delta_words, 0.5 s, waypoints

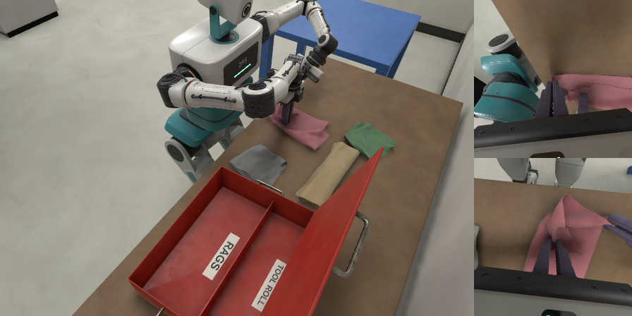R 202 889 956, 1 100 0, 60 -1 80, 13. L 208 863 1076, -57 77 -28, 71 29 -64, 3. Base. Camera 904, 0 76 65, 100 -1 0

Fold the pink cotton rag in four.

R left 6 down 1 near 8 tipaway 0 close 13 L right 0 open 3 B500500500
